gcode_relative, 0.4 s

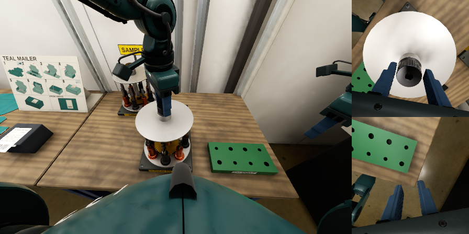R 319 -367 229, 1 0 -100, 51 -86 1, 26. L 377 53 252, 0 0 -100, 88 48 0, 47. Base. Camera 110 4 485, 69 3 -72, 4 -100 0

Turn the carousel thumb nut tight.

T2 G91 G1 X-0.4 Y-0.3 Z-0.3 A0.0 B0.0 C-0.1 S29.0
